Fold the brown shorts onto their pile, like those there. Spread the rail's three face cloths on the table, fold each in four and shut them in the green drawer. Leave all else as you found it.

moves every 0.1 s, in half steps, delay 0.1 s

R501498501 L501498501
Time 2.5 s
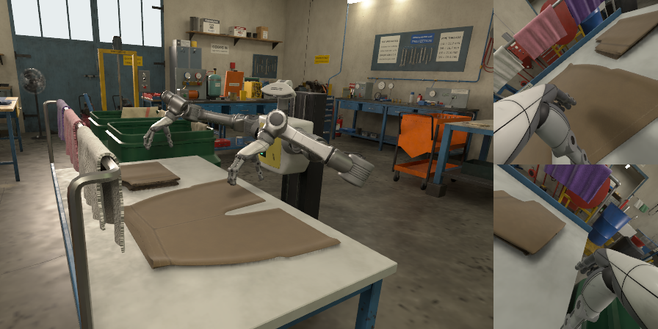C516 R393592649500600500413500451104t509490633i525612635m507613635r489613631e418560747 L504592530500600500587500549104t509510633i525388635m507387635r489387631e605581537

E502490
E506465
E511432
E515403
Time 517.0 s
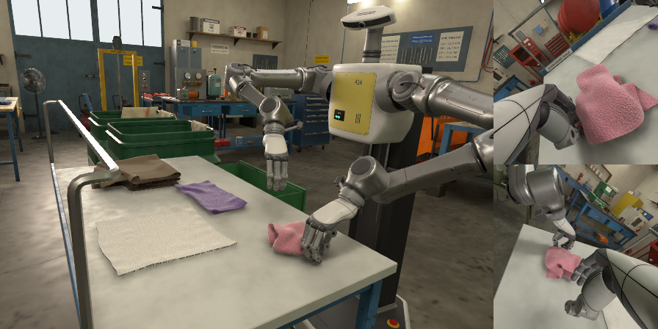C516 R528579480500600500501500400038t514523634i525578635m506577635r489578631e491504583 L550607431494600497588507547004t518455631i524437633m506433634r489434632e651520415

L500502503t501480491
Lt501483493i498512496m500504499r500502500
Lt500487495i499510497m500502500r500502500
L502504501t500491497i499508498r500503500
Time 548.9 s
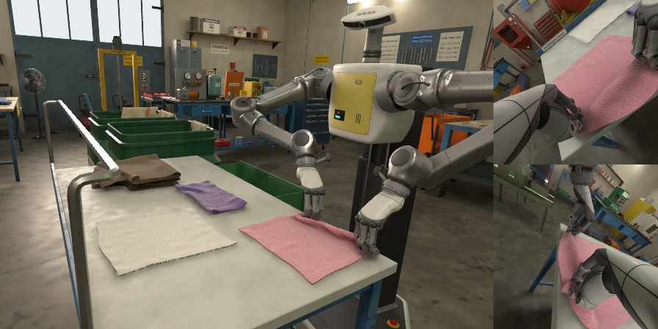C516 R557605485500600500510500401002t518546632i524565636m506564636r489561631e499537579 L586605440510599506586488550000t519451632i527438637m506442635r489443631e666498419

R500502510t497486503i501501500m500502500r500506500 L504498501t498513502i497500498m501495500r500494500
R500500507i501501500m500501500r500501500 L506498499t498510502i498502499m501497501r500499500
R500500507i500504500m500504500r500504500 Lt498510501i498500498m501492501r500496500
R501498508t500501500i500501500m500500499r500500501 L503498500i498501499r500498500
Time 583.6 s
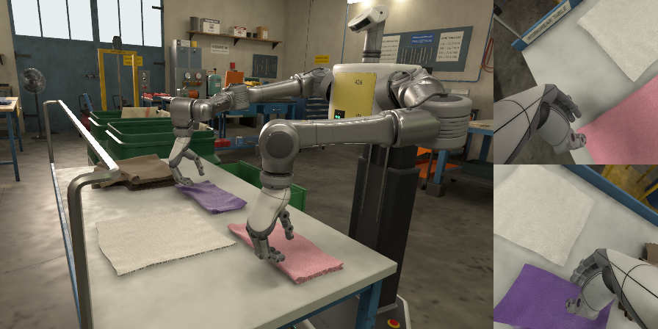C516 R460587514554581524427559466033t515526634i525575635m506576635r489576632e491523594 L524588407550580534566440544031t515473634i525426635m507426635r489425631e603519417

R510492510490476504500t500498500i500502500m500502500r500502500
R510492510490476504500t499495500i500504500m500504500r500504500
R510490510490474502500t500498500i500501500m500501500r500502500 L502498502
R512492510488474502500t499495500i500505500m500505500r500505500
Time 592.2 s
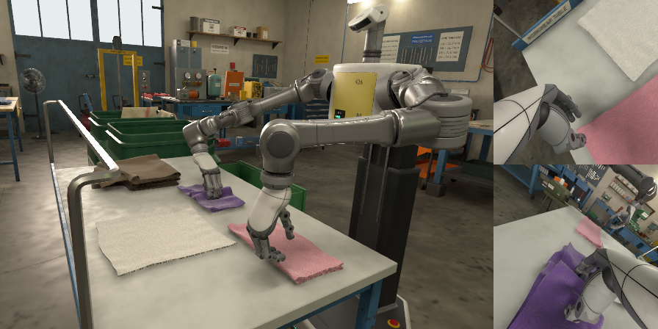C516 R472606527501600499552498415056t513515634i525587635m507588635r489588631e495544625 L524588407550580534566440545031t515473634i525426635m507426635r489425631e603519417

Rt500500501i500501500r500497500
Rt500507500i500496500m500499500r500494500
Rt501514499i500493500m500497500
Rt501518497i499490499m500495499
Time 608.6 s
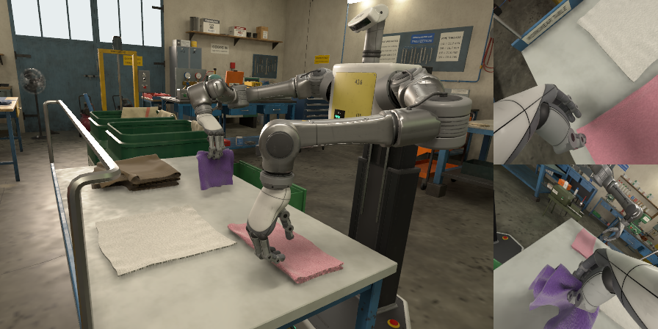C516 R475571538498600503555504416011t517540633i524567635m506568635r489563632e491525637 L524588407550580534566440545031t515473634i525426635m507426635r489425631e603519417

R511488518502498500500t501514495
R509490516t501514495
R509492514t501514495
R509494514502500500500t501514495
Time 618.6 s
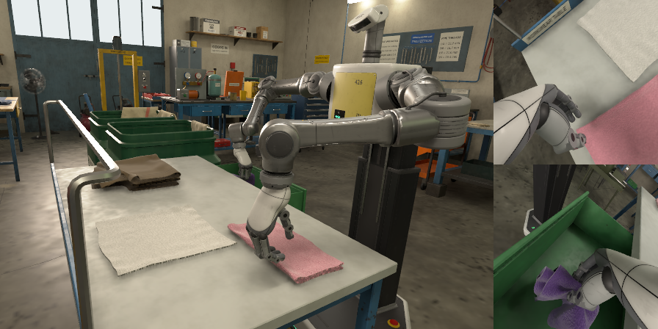C516 R499624635480594529552535422010t517539635i524565635m506566635r489561631e532516697 L524587407550580534566440545031t515473634i525426635m507426635r489425631e603520417

R511514486504500502500t502517494
R511514484504500502500t502517494
R513512484504500504500t502517494
R515510483504500504500t502517494
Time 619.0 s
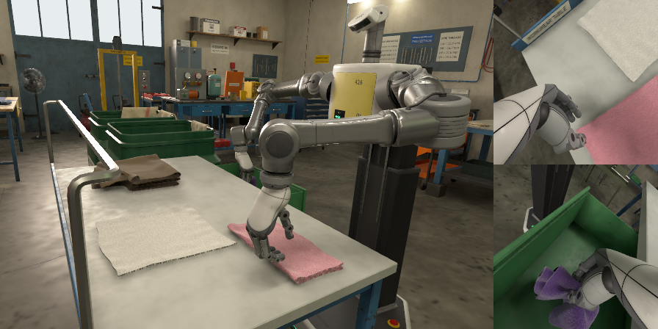C516 R501628632479592532551538423010t517539635i524565635m506566635r489561631e532522696 L524587407550580534566440545031t515473634i525426635m507426635r489425631e603520417

R517508479506500504500t502517494
R517506477506500504500t502517494
R519506475506500504500t502517494
R519506475t502517494
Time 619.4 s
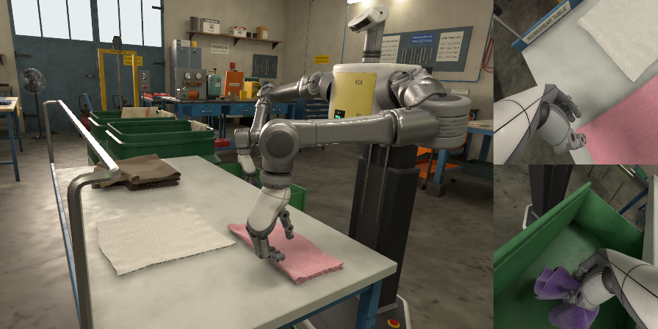C516 R503629628477591535550542424010t517539635i524565635m506565635r489561631e531526695 L524587407550580534566440545031t515473634i525426635m507426635r489425631e603520417

R521506471504500504500t502517494r500498500
R521506471506500504500t502517494i499490497
R521508471506500504500t502517494
R521508471506500504500t502517494m500496499
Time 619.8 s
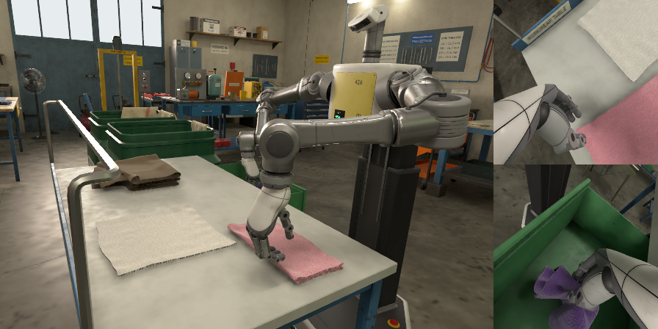C516 R508631621474589539549547426010t517539635i525564635m506565635r489560632e531535692 L524587407550580534566440545031t515473634i525426635m507426635r489425631e603520417

R521510471506498504500t502518494
R521512471506498504500t502518494
R521512471506500504500t502518494
R521512473506500504500t502518493
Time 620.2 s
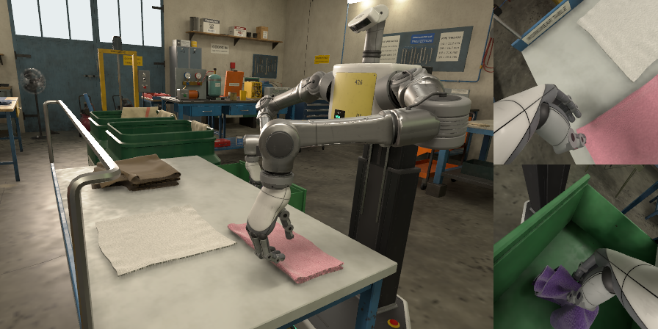C516 R511633616472586542548550428010t516538635i525564635m506565635r489560632e530541689 L524587407550580534566440545031t515473634i525426635m507426635r489425631e603520417

R521514473506500504500t502518493
R519516473506500504500t502518493
R519516475506500504500t502518494m500496499
R519516475506500504500t502518494
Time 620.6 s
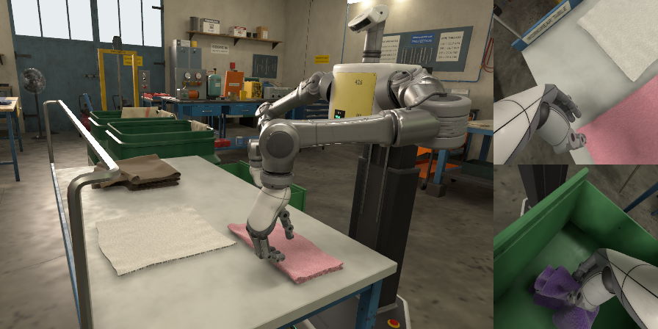C516 R516637609470583546546555430010t516538635i525564635m506565635r489560632e530552683 L524587407550580534566440545031t515473634i525426635m507426635r489425631e603520417

R517516477506500504500t502518494
R517516479506500504500t502519494
R517514481506500504500t502519494
R517514481t502519494
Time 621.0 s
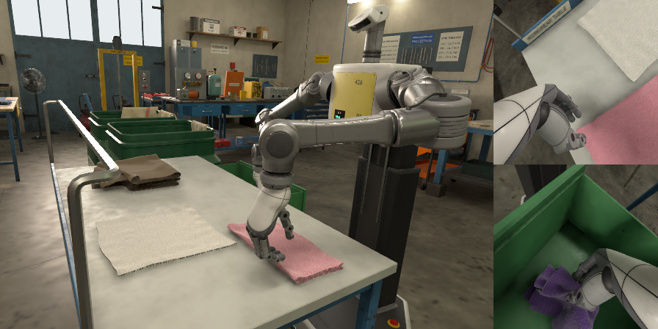C516 R519640605467581549544559433010t516538635i525563635m506564635r489560632e530559677 L524587407550580534566440545031t515473634i525426635m507426635r489425631e603520417

R515514483504498502500t502519493i499491497
R513514482504498504500t502519493
R513514484504500504500t502519493
R513514486504500502500t502519493
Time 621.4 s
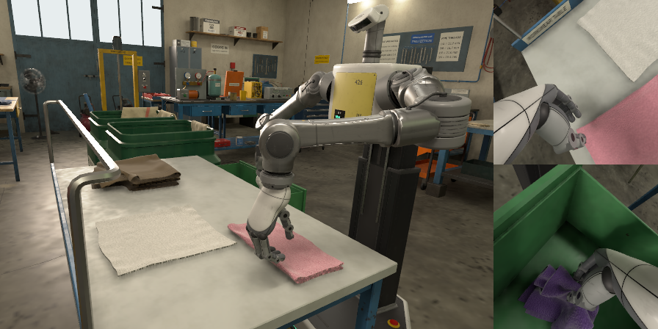C516 R521643602465579551543562434009t516538635i525563635m506564635r489560632e530563674 L524587407550580534566440545031t515473634i525426635m507426635r489425631e603520417

R512512488504500502500t502519493
R510510490504500502500t502519493
R508508492t502519493
Rt502519493
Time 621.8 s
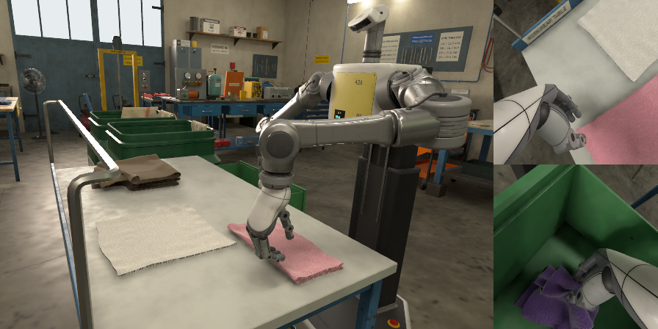C516 R523646599465577553543564436009t516538635i525563635m506564635r489560632e531568670 L524588407550580534566440545031t515473634i525426635m507426635r489425631e603520417

Rt502519493
Rt502519493
Rt502519493
R502500500t502519493
R504504498502500502500t502519493
R506506496t502519493
R506506494t502519493
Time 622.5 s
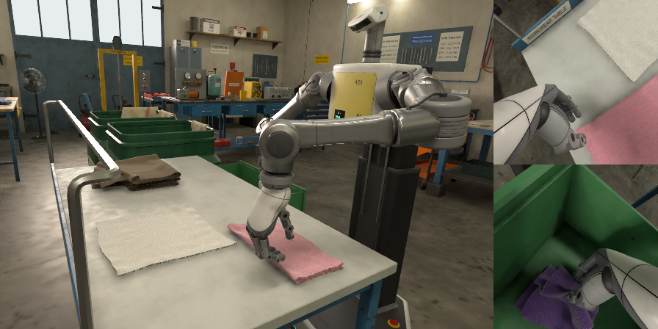C516 R524647598464576554542565436009t516538635i525563635m506564635r489560632e531569669 L524587407550580534566440545031t515473634i525426635m507426635r489425631e603520417

R504506494t502519493
R504508494t502519493
R504508494502500502500t502519493
R506508494t502519493
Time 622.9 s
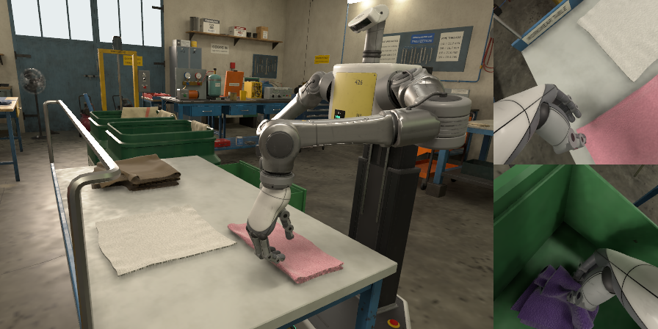C516 R524648597464576554542565437009t516538635i525563635m506564635r489560632e532571667 L524587407550580534566440545031t515473634i525426635m507426635r489425631e603520417

R506506494t502519493
R506508494t502519493
R506508494t502519493
R506508494502500500500t502519493
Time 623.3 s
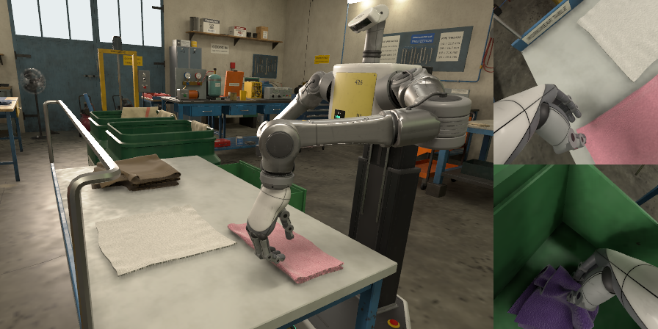C516 R525650596464575555542566437009t516538635i525563635m506564635r489560632e532572666 L524587407550580534566440545031t515473634i525426635m507426635r489425631e603520417

R506506494t502519493
R506506494502500502500t502519493
R506506494t502519493
R504508494t502519493
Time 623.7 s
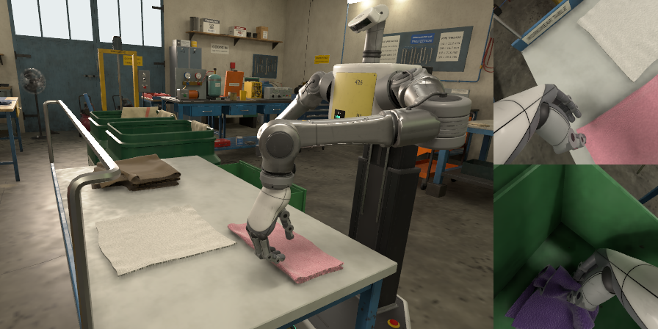C516 R527652594463574556541567438009t516538635i525563635m506564635r489560632e533575663 L524588407550580534566440545031t515473634i525426635m507426635r489425631e603520417

R504506496t502519493
Rt502519493
Rt502519493
Rt502519493
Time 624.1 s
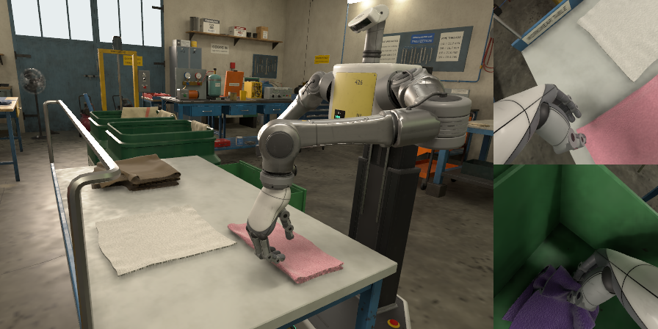C516 R527653593463574556541567438009t516538635i525563635m506564635r489560632e533575662 L524588407550580534566440545031t515473634i525426635m507426635r489425631e603520417

Rt502519493
R500498502t502518494
R500496504t501511496i499495498m500498499r500502500
R498494504t500502499i500499500m501500500r500504500
R498494506t499495499i500505500m500504500r500509500
R498494506t500499499i500502500m500501500r500504499
